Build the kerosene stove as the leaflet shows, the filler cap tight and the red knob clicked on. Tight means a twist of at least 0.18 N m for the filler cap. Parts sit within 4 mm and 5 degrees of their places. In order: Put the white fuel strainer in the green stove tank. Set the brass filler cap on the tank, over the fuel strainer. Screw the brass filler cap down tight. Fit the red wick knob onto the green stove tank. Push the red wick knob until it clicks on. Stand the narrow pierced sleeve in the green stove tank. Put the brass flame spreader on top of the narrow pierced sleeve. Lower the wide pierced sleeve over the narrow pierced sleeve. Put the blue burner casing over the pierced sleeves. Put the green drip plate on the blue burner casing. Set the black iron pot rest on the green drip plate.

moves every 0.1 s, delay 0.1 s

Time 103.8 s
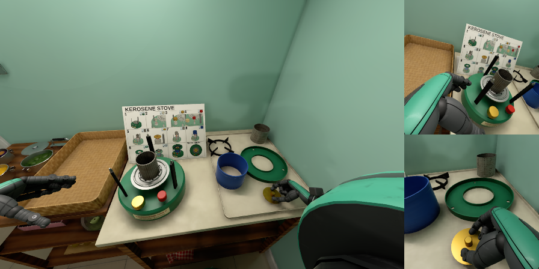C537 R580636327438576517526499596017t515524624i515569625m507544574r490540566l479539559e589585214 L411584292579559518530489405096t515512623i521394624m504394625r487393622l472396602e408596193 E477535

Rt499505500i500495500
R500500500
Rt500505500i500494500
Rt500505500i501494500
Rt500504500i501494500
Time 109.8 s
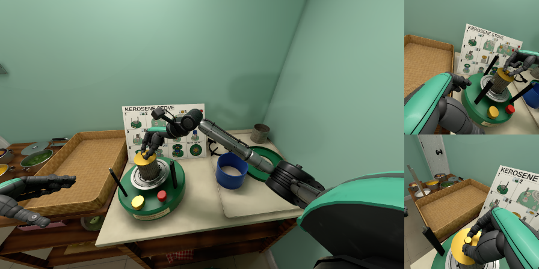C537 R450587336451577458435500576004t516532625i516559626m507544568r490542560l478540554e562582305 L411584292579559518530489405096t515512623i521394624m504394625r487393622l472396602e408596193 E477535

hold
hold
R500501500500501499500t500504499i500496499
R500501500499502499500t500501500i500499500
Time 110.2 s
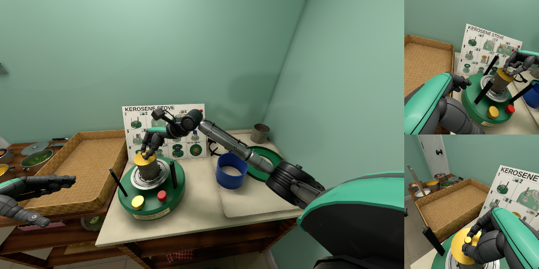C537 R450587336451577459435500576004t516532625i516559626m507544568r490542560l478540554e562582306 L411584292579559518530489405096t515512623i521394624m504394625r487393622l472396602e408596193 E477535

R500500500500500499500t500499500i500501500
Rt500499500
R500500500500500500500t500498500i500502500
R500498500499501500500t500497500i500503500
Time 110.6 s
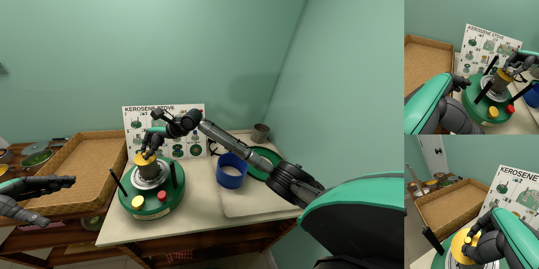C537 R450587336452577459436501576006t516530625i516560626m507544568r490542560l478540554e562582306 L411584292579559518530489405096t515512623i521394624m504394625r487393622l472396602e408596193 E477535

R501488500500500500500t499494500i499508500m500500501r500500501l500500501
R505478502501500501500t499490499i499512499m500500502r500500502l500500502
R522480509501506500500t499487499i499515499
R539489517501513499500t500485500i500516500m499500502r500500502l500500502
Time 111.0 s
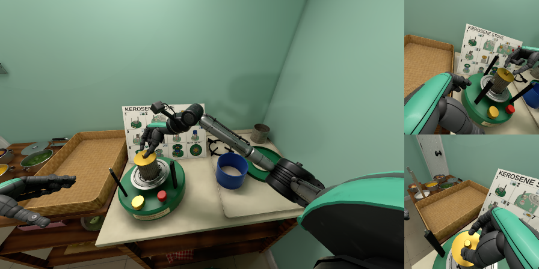C537 R454581337450577461438500578022t515521624i515572625m507544569r490542562l478540556e565580307 L411584292579559518530489405096t515512623i521394624m504394625r487393622l472396602e408596193 E477535

R549497521501517499500t500483500i500516500m499499504r500500502
R549500523501519499500t500483500i500516500m500499504l500500502
R547501523501519498500t500482500i500517500m500500503r500500502
R544499523500519498500i500513500r500499501
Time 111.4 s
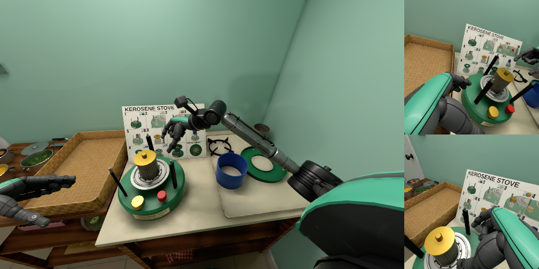C537 R473580347443579476460499592054t515499625i515594626m506543574r490542564l478540558e580578302 L411584292578559518530489405096t515512623i521394624m504394625r487393622l472396602e408596193 E477535

R543498523500519498500r500499501l501499501
R542497524500520498500r500499501
R541497524500520498500
R539496523500519498500
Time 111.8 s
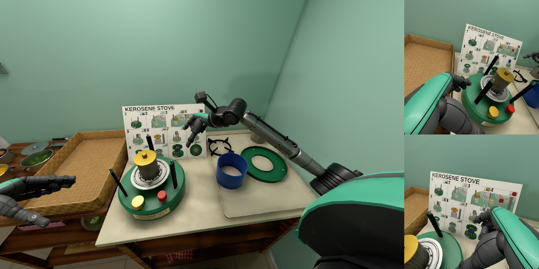C537 R490579358440580492487500599064t515493624i515600626m506544574r490541565l479539559e591575297 L411584292579559518530489405096t515512623i521394624m504394625r487393622l472396602e408596193 E477535

R538496522500519497500
R537496522500520497500
R536496522500520498500
R535497522500519498500
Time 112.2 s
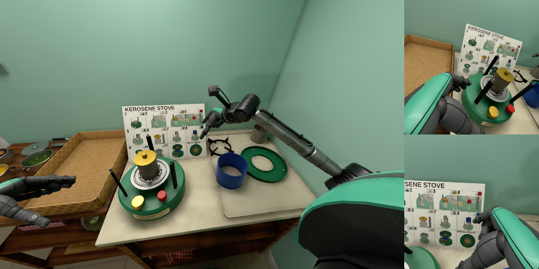C537 R506577367443582509515500599064t515493625i515600626m506544574r490540566l479539559e596571294 L411584292579559518530489405096t515512623i521394624m504394625r487393622l472396602e408596193 E477535

R535499522500519498500
R535499521500520498500
R534501520499520498500e503494501
R533502520499520498500
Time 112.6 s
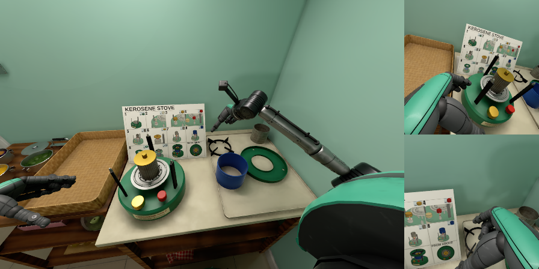C537 R521577377449583523542500591064t515493625i515600626m506544574r490540566l479539559e598569294 L411584292579559518530489405096t515512623i521394624m504394625r487393622l472396602e408596193 E477535

R532504520499519498500
R531505519499518498500
R528506517499514498500
R524506514500509499500
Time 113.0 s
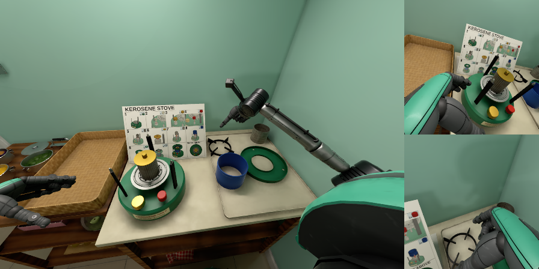C537 R532579384457584533561501579064t515493625i515600626m506544574r490540566l479539559e598569294 L411584292578559518530489405096t515512623i521394624m504394625r487393622l472396602e408596193 E477535

R515504508500505499500
hold
hold
hold
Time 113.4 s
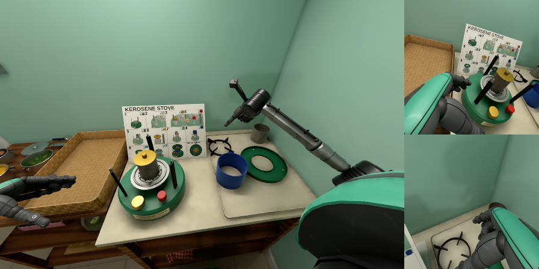C537 R538581387460585535566500575064t515493625i515600626m506544574r490540566l479539559e598569294 L411584292578559518530489405096t515512623i521394624m504394625r487393622l472396602e408596193 E477535

hold
hold
R500501500 L500499500
R500505500e496512499 Le499504502
R500509500e493520499 L500499500e497507504
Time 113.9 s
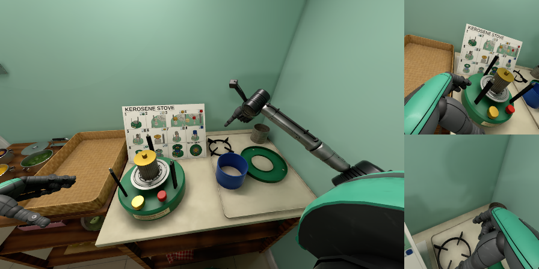C537 R538581387460585535566500575064t515493625i515600626m506544574r490540566l479539559e598569294 L411584292578559518530489405096t515512623i521394624m504394625r487393622l472396602e408596193 E477535

R499513500e493525500 L500499500e495511504
R500513501e493525500 Le492511505
R500516500e493529500 Le491513506
R500518500e493531500 Le490515507
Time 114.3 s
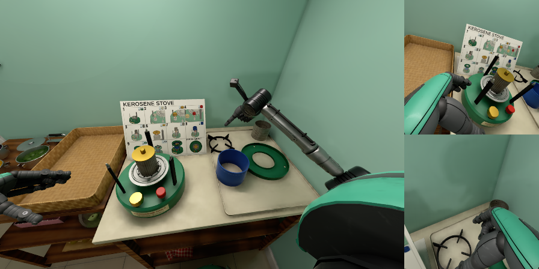C539 R538581385460585535566500575064t515493625i515600626m506544574r490540566l479539559e595575292 L412577290578559518530489405096t515512623i521394624m504394625r487393622l472396602e406594193 E477535

R500520500e493532501 L500499499e489516508
R500521501e492533501 Le488516508
R500521500e492533501 Le488516509
R500521500e492533501 Le487516510
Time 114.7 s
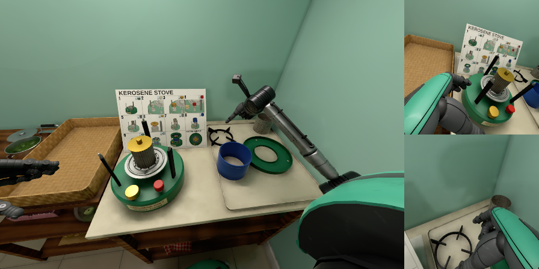C540 R540580382460585535566500575064t515493625i515600626m506544574r490540566l479539559e594578288 L413567287579559518530489405096t515512623i521394624m504394625r487393622l472396602e403591193 E477535

R500522500e491534501 L500499499e487516510
R500521500e491534502 Le487515510
R500518500e491532502 Le487514510
R500516500e491530502 L500500500e488512509
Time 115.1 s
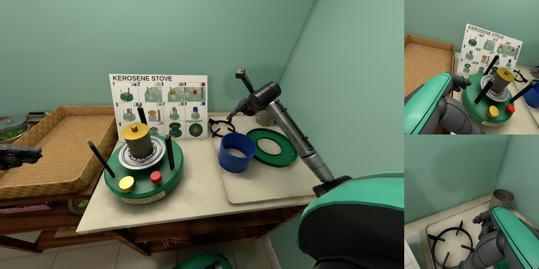C543 R542578378460585535566500575064t515493625i515600626m506544574r490540566l479539559e592581285 L415556283579559518530489405096t515512623i521394624m504394625r487393622l472396602e399586193 E477535

R500514500e490527502 Le489510508
R500512499e490524501 Le491508506
R500508499e490519501 L500500500e494506505
R500504500e490515500 Le496504503
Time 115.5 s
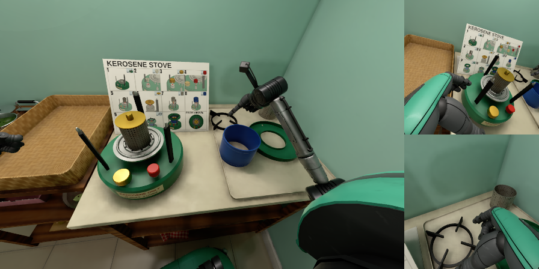C544 R543576375460585535566500575064t515493625i515600626m506544574r490540566l479539559e589584282 L416549280579559518529490405096t515512623i521394624m504394625r487393622l472396602e396583193 E477535

Re490512499
R500501499e493507499
hold
hold
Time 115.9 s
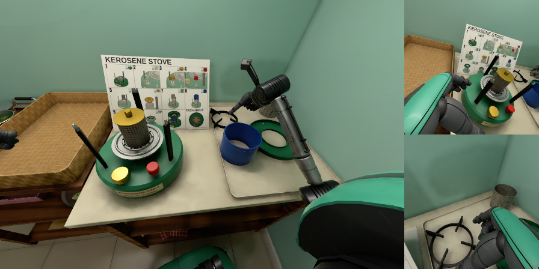C544 R543575374460585535566500575064t515493625i515600626m506544574r490540566l479539559e586586282 L417548280579559518529490405096t515512623i521394624m504394625r487393622l472396602e396582193 E477535

hold
hold
Re514490500
Re525481501
Re529475501
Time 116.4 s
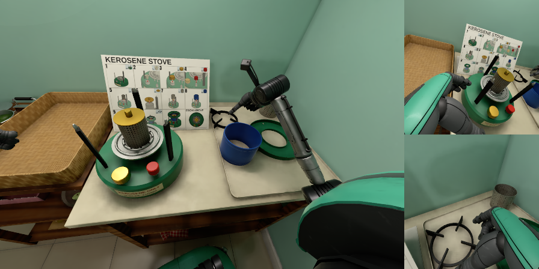C544 R544575374460585535566500575064t515493625i515600626m506544574r490540566l479539559e591582282 L417549280579559518529490405096t515512623i521394624m504394625r487393622l472396602e396582193 E477535

Re526475501
Re525474501
Re517481501
R500500500
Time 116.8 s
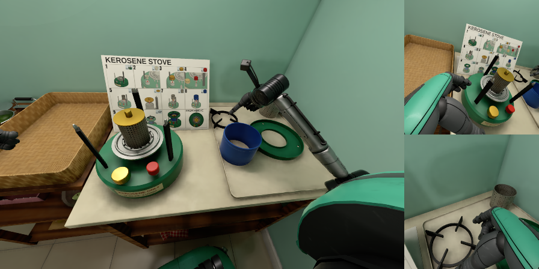C544 R544576374460585535566500575064t515493625i515600626m506544574r490540566l479539559e600573283 L417549280579559518529489405096t515512623i521394624m504394625r487393622l472396602e396582193 E477535

hold
hold
R508497504500501500500
R516493510500504500500
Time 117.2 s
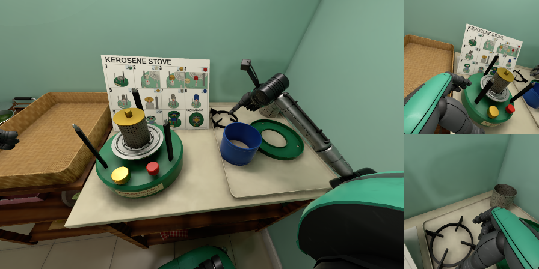C544 R545575375460585535567500574064t515493625i515600626m506544574r490540566l479539559e601572283 L417549280579559518529490405096t515512623i521394624m504394625r487393622l472396602e396582193 E477535

R523492515500509500500
R527494517499514499500
R528497519499517499500
R529497520499518499500
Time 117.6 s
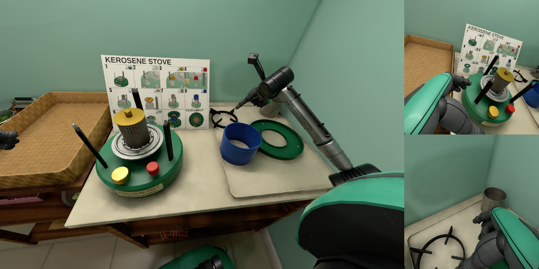C544 R555573382468585541579500562064t515493625i515600626m506544574r490540566l479539559e600570287 L417549280579559518529490405096t515512623i521394624m504394625r487393622l472396602e396582193 E477535

R529499520498518499500e493493514
R531498520498518499500
R532498520499518499500
R532499519499518499500
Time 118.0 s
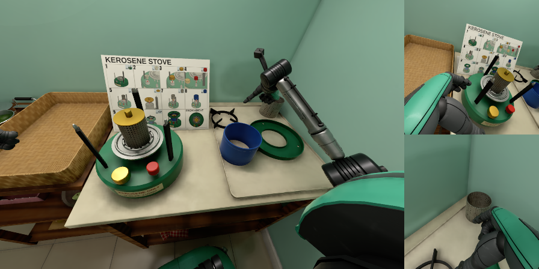C544 R567572389478587545590501543064t515493625i515600626m506544574r490540566l479539559e597568291 L417549280579559518529490405096t515512623i521394624m504394625r487393622l472396602e396582193 E477535

R533499519499518499500
R535498520498518499500
R536497520498518499500
R537498519499518499500
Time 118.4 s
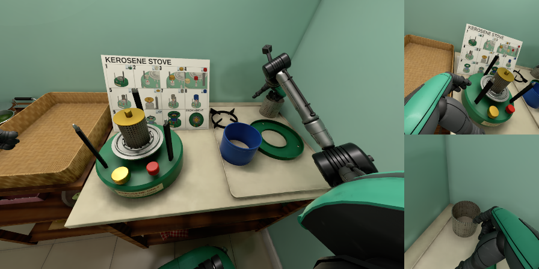C544 R583571399492588547599501516064t515493625i515600626m506544574r490540566l479539559e590565299 L417549280579559518529490405096t515512623i521394624m504394625r487393622l472396602e396582193 E477535

R538499519499518499500
R538501518499517500500
R532505516499512500500
R523510512500507499500
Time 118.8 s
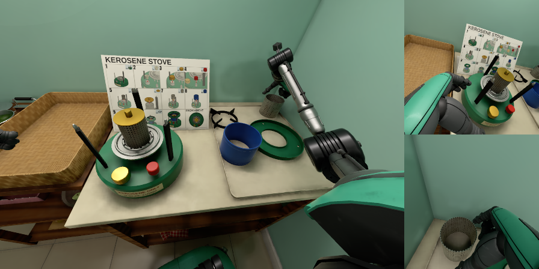C544 R599572406502589545600501493064t515493625i515600626m506544574r490540566l479539559e584559306 L417549280579559518529490405096t515512623i521394624m504394625r487393622l472396602e396582193 E477535

R513508507500503499500 L500500499
hold
R500500500
hold
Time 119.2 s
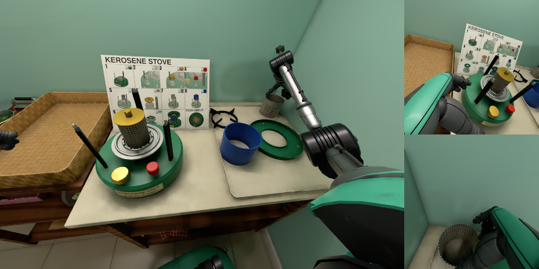C544 R602574408504589545600501490064t515493625i515600626m506544574r490540566l479539559e583558307 L417549280579559518529490405096t515512623i521394624m504394625r487393622l472396602e396582193 E477535

hold
Rt500497499i501506498m500501505r500500502
Rt499487495i502516493m499512524r499501515l500499507
Rt500478488i504522488m498546540r496523541l499505528
Rt499476484i505524484m498577529r494563545l494539545
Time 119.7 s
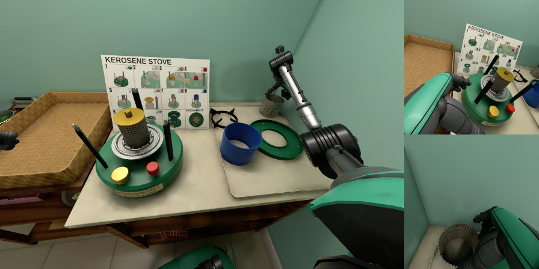C544 R602574408504589545600500490078t515485622i516608623m505549591r490540576l479538564e583559307 L417549280579559518529489405096t515512623i521394624m504394625r487393622l472396602e396582193 E477535

Rt498484487m499573507r496580524l490579522
Rt500492492i502509492r500566498l491577495
Rr503533489l495543482
Ri500502498m500504498r502513493l501513489
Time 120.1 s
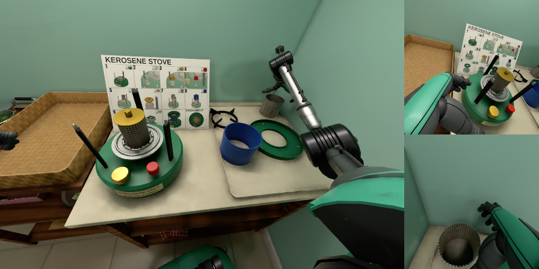C544 R602574408504589545600500490096t514465608i521628609m504626610r485618612l470609598e583559307 L417549280579559518529489405096t515512623i521394624m504394625r487393622l472396602e396582193 E477535

R500501500t501502502i500497503m500499502r501498502l503500501
R501507503t500508507i500491508m500492507r500490508l503494507
R501514506501501500500t500511509i500488510m500489510r500489509l501497503
R501518508t500507507i500498501m501500500r500497503l501499501
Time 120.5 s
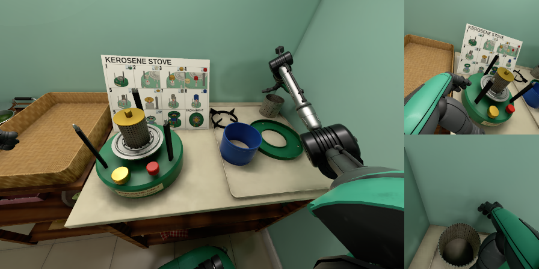C544 R602576408504589545600501490096t515469611i521624613m504625613r487622611l471617592e582559307 L417549280579559518529490405096t515512623i521394624m504394625r487393622l472396602e396582193 E477535

R501519509t500505503i500496501m500499499r500498502l500498502
R501517508t500498498i500497502m500495503r500498501
R500514507t500499499m500496504
R501510505t500501500m500497503
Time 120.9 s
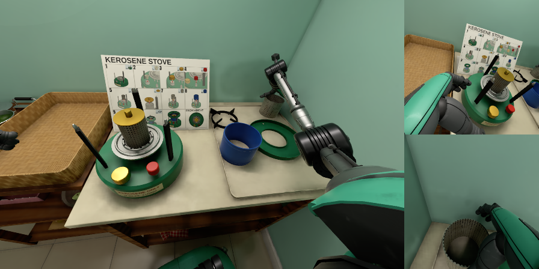C544 R603584412504589546599501490096t515474615i521618616m504620616r487618615l471615594e579559309 L417549280579559518529489405096t515512623i521394624m504394625r487393622l472396602e396582193 E477535

R500507504t500503502
Rt500507503i500495502m500497501
Rt500501501i501500500m500498502
Rt500503502i500498501m500499501
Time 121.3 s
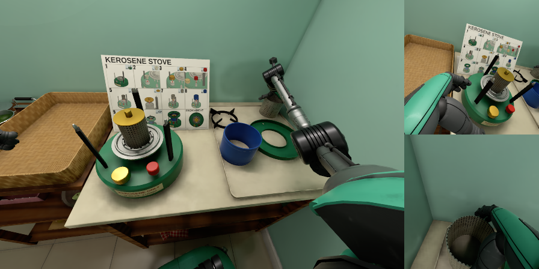C544 R602586413504589546599501490096t515478617i521615619m504618618r487618615l471615594e578559309 L417549280579559518529489405096t515512623i521394624m504394625r487393622l472396602e396582193 E477535

Rt500498500i500502499
Rt495498500i500496502m500497503
Rt492506503i501491504m500490503
Rt492514505m499490502
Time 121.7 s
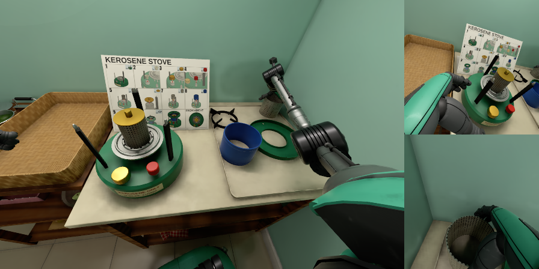C544 R603586413504589546599501490096t512477618i521613619m504616620r487618615l471615594e578559309 L417549280579559518529489405096t515512623i521394624m504394625r487393622l472396602e396582193 E477535

Rt496511503i503490503m498492502
Rt500515504i504494502m497496503
R500500500t502519505i503495502m498496503
Rt500519504i503496502m499496503
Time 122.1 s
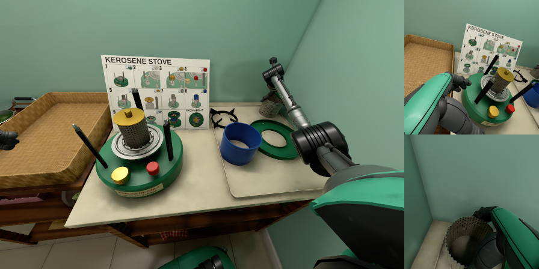C544 R603586413504589546599501490096t507492623i525604623m502606624r487618615l471615594e578559309 L417549280579559518529489405096t515512623i521394624m504394625r487393622l472396602e396582193 E477535

Rt500519503i503496502m500495502
Rt500519503m500494502
Rt501518503i500493503m500493502
Ri498491503
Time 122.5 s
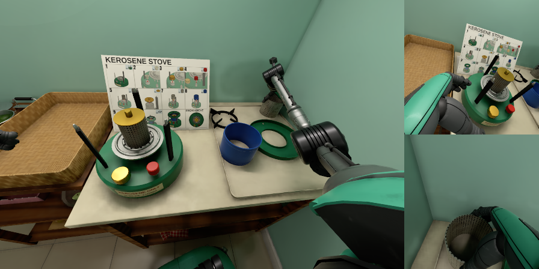C544 R603586413504589546599501490094t506499625i529609622m501607625r487618615l471615594e578559309 L417549280579559518529490405096t515512623i521394624m504394625r487393622l472396602e396582193 E477535

Rt501516502
hold
R500500500
R499494499
R496488497500499500500e506497499
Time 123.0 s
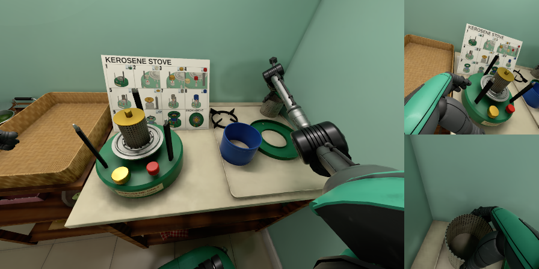C544 R602586413504589546599500490094t506500625i529610622m501608626r487618615l471615594e578559309 L417549280579559518529489405096t515512623i521394624m504394625r487393622l472396602e396582193 E477535

R487481492500494500500
R477476486500489500500
R469472479500485500500
R464469475500483500500
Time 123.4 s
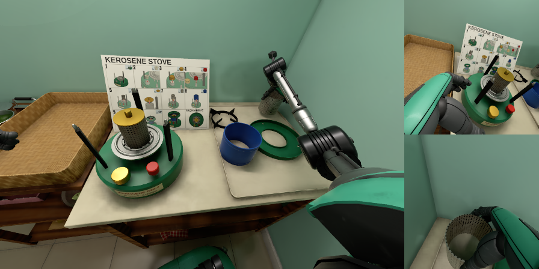C544 R594577408499589546600500503094t506500625i529610622m501608626r487618615l471615594e584561305 L417549280579559518529489405096t515512623i521394624m504394625r487393622l472396602e396582193 E477535

R461470474500483501500
R460472474500484501500
R464478477500488500500e508501494
R471484481499493500500e504500498
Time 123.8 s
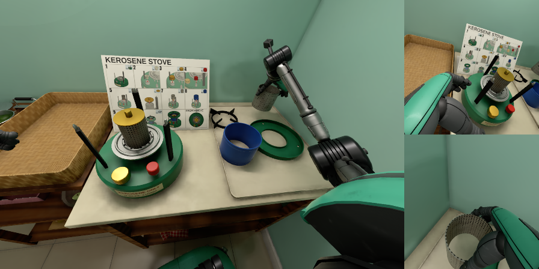C544 R578566398489588545597500524094t506500625i529610622m501608626r487618615l471615594e590563300 L417549280579559518529489405096t515512623i521394624m504394625r487393622l472396602e396582193 E477535

R483492489499497500500
hold
hold
R500499500500499501500
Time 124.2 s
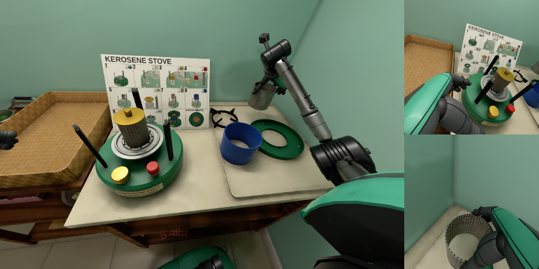C544 R573564395488589544597500526094t506500625i529610622m501608626r487618615l471615594e590563300 L417548280579559518529489405096t515512623i521394624m504394625r487393622l472396602e396582193 E477535

hold
hold
hold
R501498500 L500500500
R501495499e496500500 L500501500e503498498
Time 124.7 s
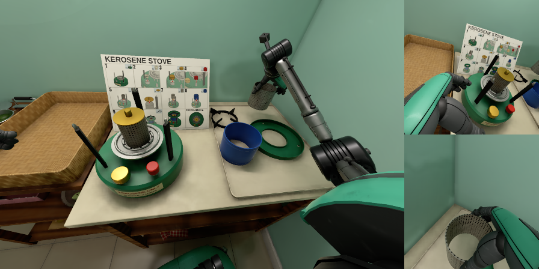C544 R573563395487589544596501527094t506500625i529610622m501608626r487618615l471615594e590563300 L417548280579559518529489405096t515512623i521394624m504394625r487393622l472396602e396582193 E477535

R500492499e493499499 Le505496497
R500490499e492496499 Le507494496
R500489499e493494499 Le508494495
R500487499e493491498 Le509492494
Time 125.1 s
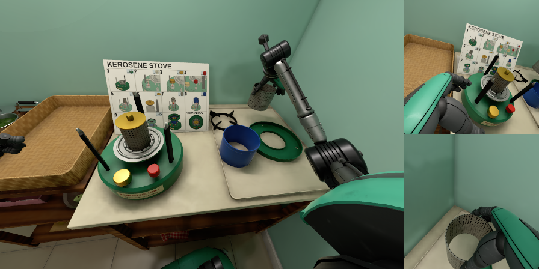C544 R573564396487589544596501527094t506500625i529610622m501608626r487618615l471615594e587566302 L416552281579559518529489405096t515512623i521394624m504394625r487393622l472396602e397584193 E477535

R500485500e493488498 Le510490493
R500483500501501500500e493486497 Le511489492
R500482499e492484497 L500501500e512488491
R500480499e492482497 Le512486491
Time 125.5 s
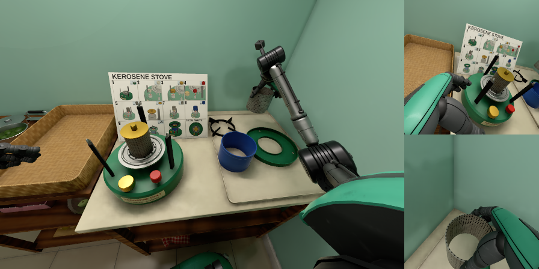C542 R571565400487588545596501526094t506500625i529610622m501608626r487618615l471615594e582568304 L414561284579559518529489405096t515512623i521394624m504394625r487393622l472396602e401588193 E477535

R500479500e492480497 Le513485490
R500479500e492479497 Le513484490
R500478500e492478497 Le513483491
R500477500e493478497 L500500500e512483491
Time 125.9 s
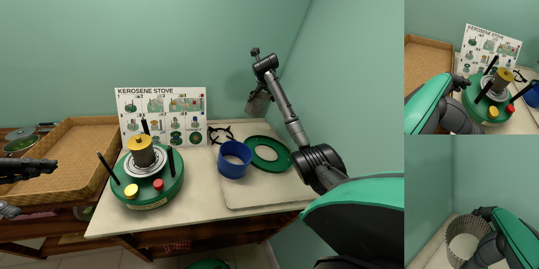C540 R569566404487588545596500527094t506500625i529610622m501608626r487618615l471615594e577570307 L413571288579559518530489405096t515512623i521394624m504394625r487393622l472396602e404592193 E477535

R500477500e493478498 Le512483492
R500476499e492478498 Le511483492
R500477499e492478498 Le511482493
R499477500e493478498 L500500500e510482493
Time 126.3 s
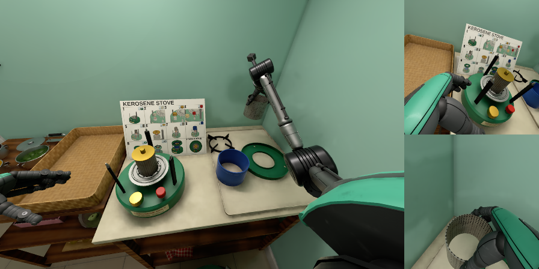C538 R568567407487588545596500527094t506500625i529610622m501608626r487618615l471615594e572571310 L411582291579559518530489405096t515512623i521394624m504394625r487393622l472396602e408595193 E477535

R500478500e493478498 Le510482494
R500479500e493479498 Le510482494
R500480500e493479497 Le509481494
R500482500e494480497 L501500500e509481495
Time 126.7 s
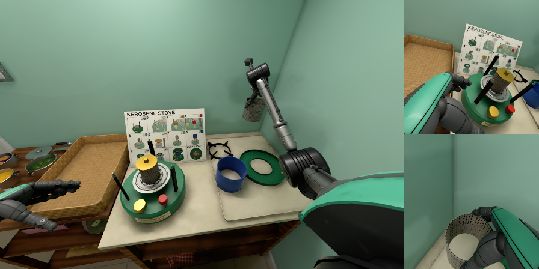C536 R566568410487588545596500527094t506500625i529610622m501608626r487618615l471615594e568572312 L410592294579559518530489405096t515512623i521394624m504394625r487393622l472396602e411598193 E477535

R500483500e494481498 Le508483496
R500485500e494484498 L500500500e506485497
R499487500e494487499 Le505488497
R500488500e494490500 L500499500e504490498
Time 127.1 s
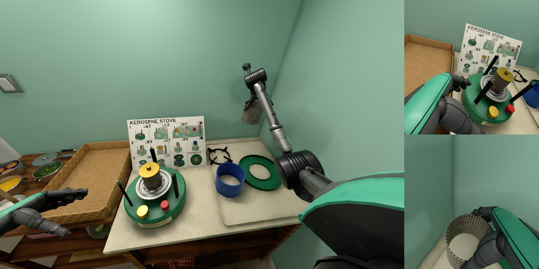C536 R566570412487588545596500527094t506500625i529610622m501608626r487618615l471615594e566574313 L409599295579559518530489405096t515512623i521394624m504394625r487393622l472396602e412600194 E477535

R500490500e494492500 L500499500e503492499
R500493499499500500500e494495500 L500498500e502494499
R500495499e494497500 Le501496500
Re494500500
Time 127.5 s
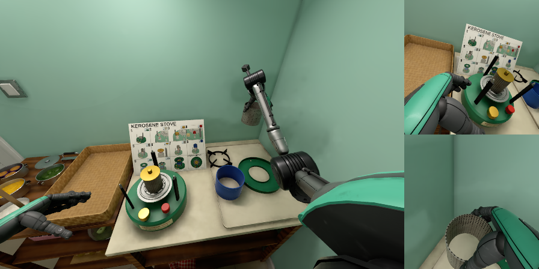C535 R565571412487589544596501527094t506500625i529610622m501608626r487618615l471615594e563574313 L409603296579559518530489405096t515512623i521394624m504394625r487393622l472396602e414600194 E477535

hold
hold
hold
E500501
E503516
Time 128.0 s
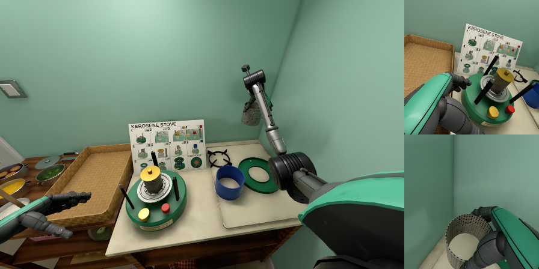C535 R565570412487589544596501527094t506500625i529610622m501608626r487618615l471615594e562575313 L409603296578559518530489405096t515512623i521394624m504394625r487393622l472396602e414600193 E477535

E507541
E512567
E513576
E511562
